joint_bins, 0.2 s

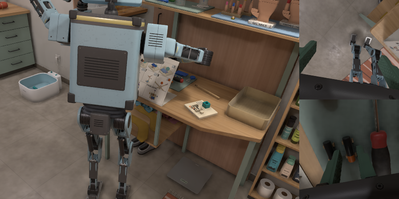R joints 71 62 -76 102 -110 77 -18, 430 -361 39, 0 0 -100, 86 -52 0, 27. L joints -13 135 39 119 -54 74 -130, 380 261 358, 0 0 -100, 0 -100 0, 110. Torso joints 485. Base. Camera -1281 -305 900, 85 4 -53, 10 -99 8

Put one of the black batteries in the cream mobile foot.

124 125 126 123 125 123 127 62 128 128 128 128 128 128 128 255 128 128 128 128
